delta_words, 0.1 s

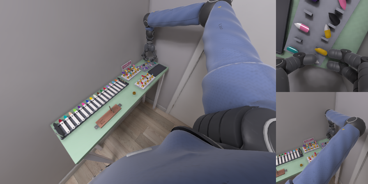R 118 545 903, 5 100 1, -89 4 46, 22, tips 0 -23 158, 15 21 160, -15 21 160. Base. Camera 571, 0 77 64, 100 0 0

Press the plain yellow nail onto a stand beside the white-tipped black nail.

R left 1 down 8 tipaway 0 open 1t500499500i500501500m500500500
